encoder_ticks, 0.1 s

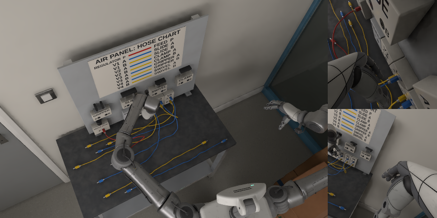R joints 63 96 -11 108 -71 81 -152, 455 -298 397, 16 24 -96, 94 27 22, 104, tips 9 -10 133, 25 112 135, 6 113 135, -11 113 131. L joints 92 63 -84 73 -85 77 -35, 750 267 122, 46 -51 -73, 18 -75 64, 12, tips 16 -30 122, 18 -71 123, 7 -47 80, -11 -44 71. Torso joints 528. Base. Camera -90 383 1598, 49 -11 -87, -17 -98 2
2764,3144,1926,3271,1242,2971,317,104,9,-10,133,25,112,135,6,113,135,-11,113,131,3092,2761,1094,2874,1079,2929,1647,12,16,-30,122,18,-71,123,7,-47,80,-11,-44,71,528,0,0,2048

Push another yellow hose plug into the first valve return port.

2765,3143,1926,3271,1241,2971,317,104,9,-10,133,25,112,135,7,113,135,-11,113,131,3110,2785,1098,2957,1056,2929,1630,12,16,-31,122,18,-72,123,7,-47,80,-11,-44,71,528,0,0,2048
